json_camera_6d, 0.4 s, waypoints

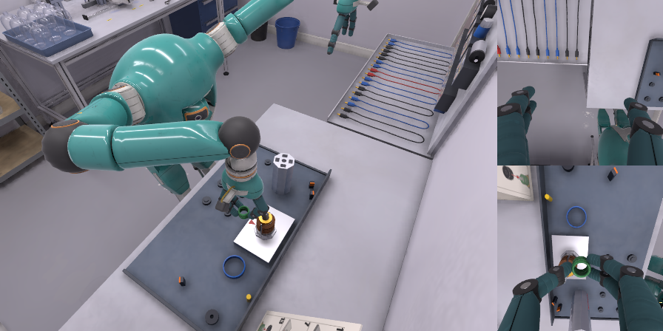R -10 106 651, 3 66 75, -88 -34 32, 19, tips 0 -19 145, 12 18 146, -12 17 146. L 296 -409 910, 2 65 76, -55 64 -54, 126, tips 0 75 145, 12 -74 147, -12 -74 147. Base. Camera 728, -2 -65 -76
{"right": {"position": [-0.010, 0.106, 0.651], "rotation": [-0.467, 0.676, -0.571, -0.884, -0.338, 0.323], "gripper": 0.019, "thumb": [0.000, -0.019, 0.145], "index": [0.012, 0.018, 0.146], "middle": [-0.012, 0.017, 0.146]}, "left": {"position": [0.296, -0.409, 0.910], "rotation": [0.833, 0.405, -0.377, -0.553, 0.638, -0.536], "gripper": 0.126, "thumb": [0.000, 0.075, 0.145], "index": [0.012, -0.074, 0.147], "middle": [-0.012, -0.074, 0.147]}, "base": [0.000, 0.000, 0.000]}

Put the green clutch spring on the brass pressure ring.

{"right": {"position": [0.041, 0.087, 0.666], "rotation": [-0.538, 0.649, -0.538, -0.842, -0.390, 0.373], "gripper": 0.005, "thumb": [0.000, -0.012, 0.142], "index": [0.012, 0.012, 0.144], "middle": [-0.012, 0.012, 0.144]}, "left": {"position": [0.296, -0.409, 0.911], "rotation": [0.833, 0.406, -0.377, -0.553, 0.638, -0.536], "gripper": 0.126, "thumb": [0.000, 0.075, 0.145], "index": [0.012, -0.074, 0.147], "middle": [-0.012, -0.074, 0.147]}, "base": [0.000, 0.000, 0.000]}
